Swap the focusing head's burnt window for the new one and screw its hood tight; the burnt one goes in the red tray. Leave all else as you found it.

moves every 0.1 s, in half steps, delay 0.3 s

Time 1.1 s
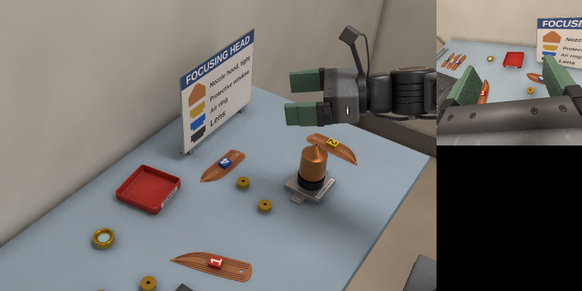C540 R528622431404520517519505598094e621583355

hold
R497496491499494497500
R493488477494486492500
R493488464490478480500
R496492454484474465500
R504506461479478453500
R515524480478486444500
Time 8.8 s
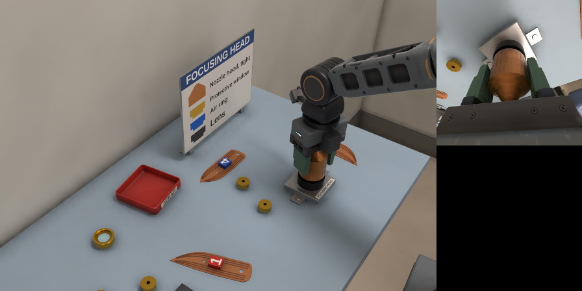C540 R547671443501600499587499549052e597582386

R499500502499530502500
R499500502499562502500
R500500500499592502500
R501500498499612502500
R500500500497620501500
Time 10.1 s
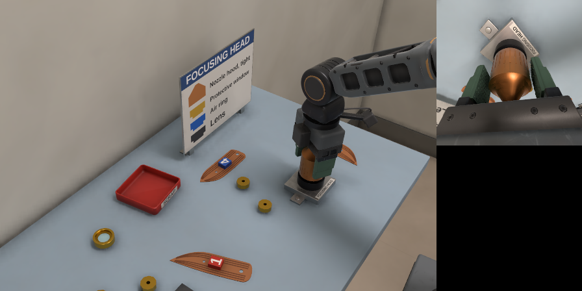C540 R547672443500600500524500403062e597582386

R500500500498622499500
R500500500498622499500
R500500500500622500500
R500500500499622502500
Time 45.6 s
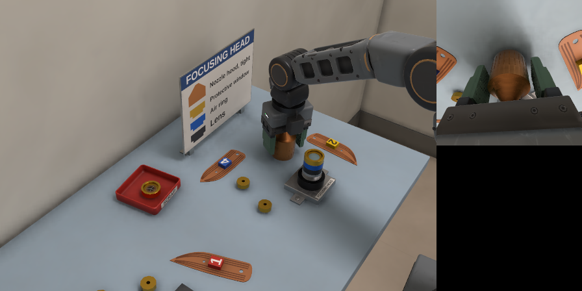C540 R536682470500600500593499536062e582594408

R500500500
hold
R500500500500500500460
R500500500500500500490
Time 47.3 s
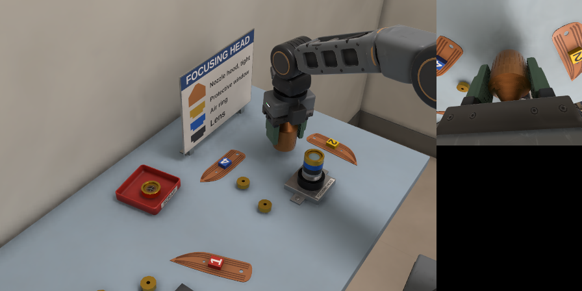C540 R536672469500600500593500536052e584592405

R539468414498486499500
R541490406500486500500
R537504411500486500500
R525518443
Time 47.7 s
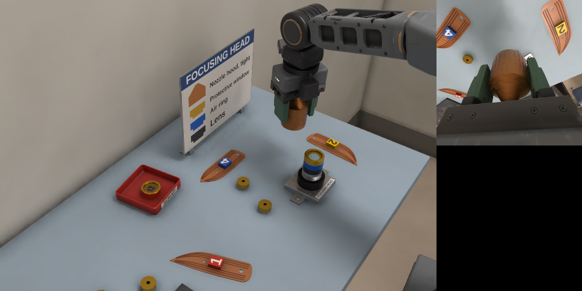C540 R540654461500600500592500540052e591586395

R512528475498496499500
R502520494
R501508498
hold
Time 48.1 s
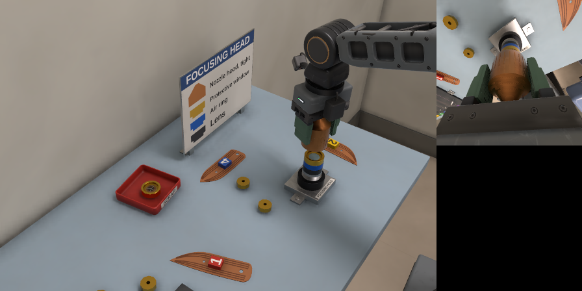C540 R546653445499600501588500548052e601581382

hold
R501506503
R501512503
R501514503
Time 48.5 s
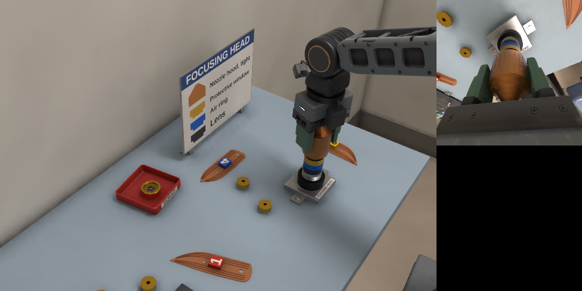C540 R547657443500600500587500549052e601581382

R499512502
R500510500
R500508500
R500504500
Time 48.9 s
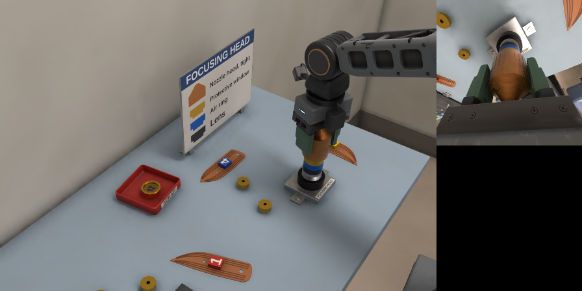C540 R547659444500600500587500549052e600581383

hold
hold
R500510500
R498520499
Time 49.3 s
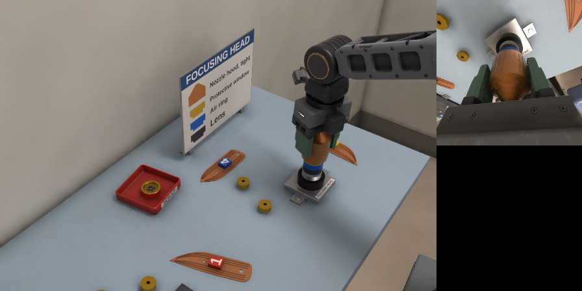C540 R547661444500600500587500549052e600581383

R499528497
R499528497
R500528500
R500526500
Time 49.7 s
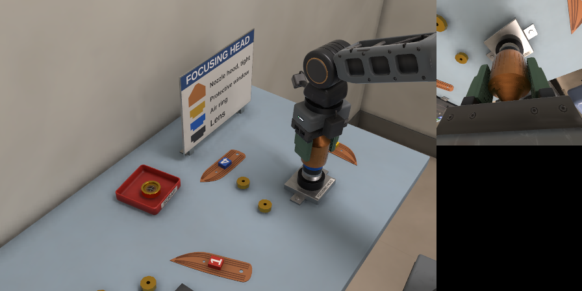C540 R547664444500600500587500549052e599581384

R500522500
R500518500
hold
R500504500
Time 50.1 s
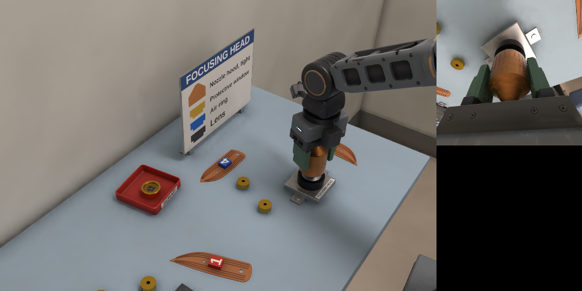C540 R547669444500600500587500549052e598582385

hold
hold
R499502502500530500500
R499502502499562502500
R499502502499592502500
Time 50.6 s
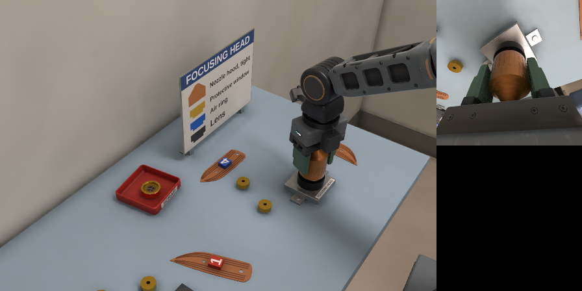C540 R547671443500600500587500549051e597582386

R499502502499612502500
R499502502499622502500
R499502502499622504500
R499502502499622504500
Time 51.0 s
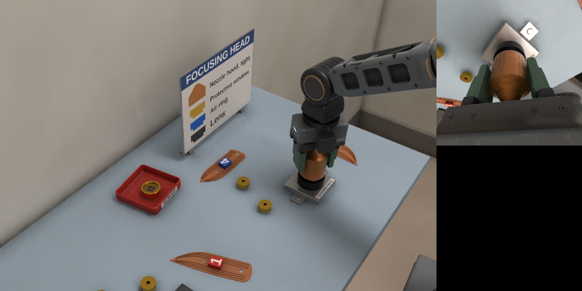C540 R547671443501600500599499512051e597582386

R499502502499624504500
R497502501499624504500
R497502501499624502500
R497502501501622503500
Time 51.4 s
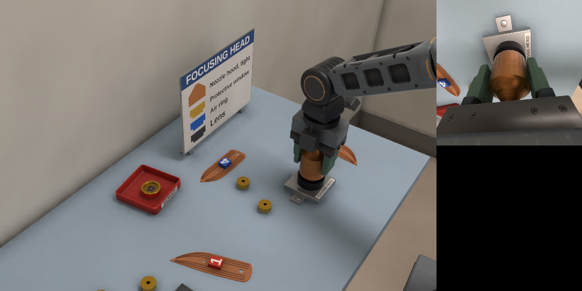C540 R548671443501600500580499440051e597582386

R497502501499624502500
R497502501499624502500
R497502501499622502500
R497502503499624502500
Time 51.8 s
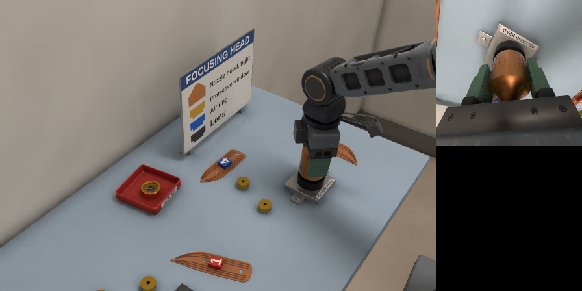C540 R548671443501600500503500400051e597582386

R497502503499624502500
R497502503499622502500
R497502503499622504500
R497502503499624504500
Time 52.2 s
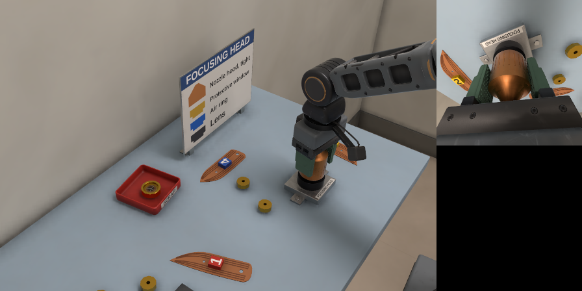C540 R548671443501600500418501443051e597582386

R496502505499624504500
R496502505499624504500
R496502505501624504500
R498502506501622503500
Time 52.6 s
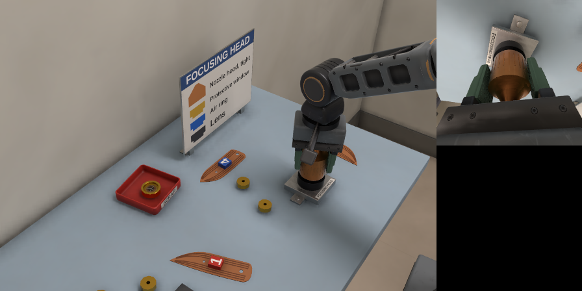C540 R547671442501600500401501517051e597582386

R498502506501622503500
R498502506501624503500
R498502506501622503500
R499502504501604503500
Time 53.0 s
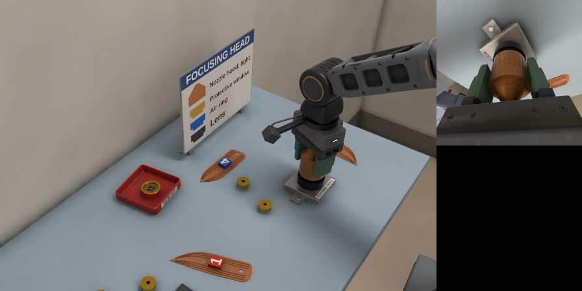C540 R547671443501600500451501587051e597582386

R499502504501580503500
R499502504499546502500
R499502504500518500500
hold
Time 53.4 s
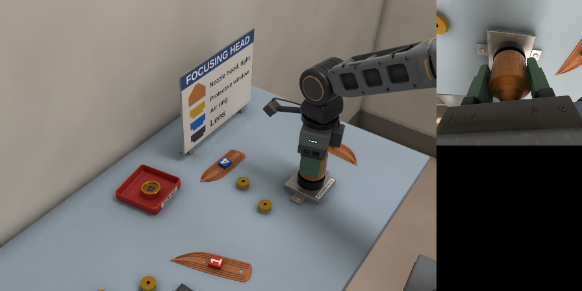C540 R547671443501600500542500591051e597582386

hold
R499500502500500500510
R502498501500494500500
R502496501500470500500
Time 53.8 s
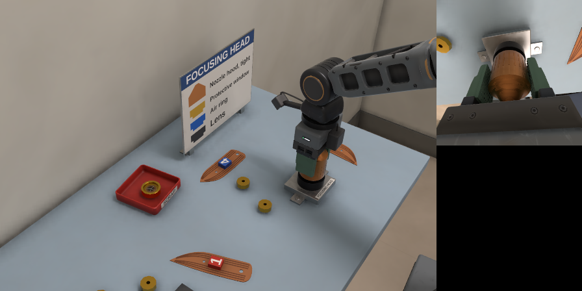C540 R547671443501600500560500580051e597582386

R502496501500440500500
R502496501502410501500
R502496501502390501500
R502498501503380499500
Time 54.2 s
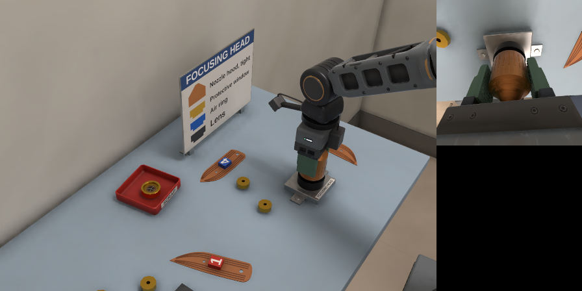C540 R547671443500600500548500588051e597582386

R500500500501378498500
R500500500501378498500
R499500502500378500500
R500500500500378500500
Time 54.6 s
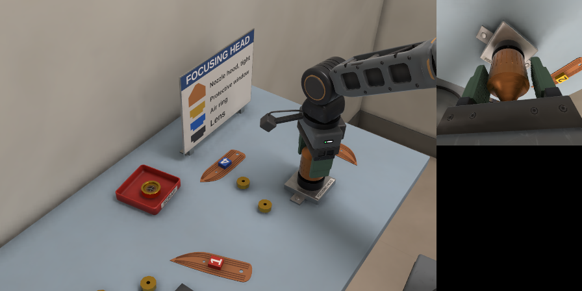C540 R547671443500600500470500596061e597582386

R500500500503378499500
R500500500503378499500
R500500500501378498500
R500500500500378500500
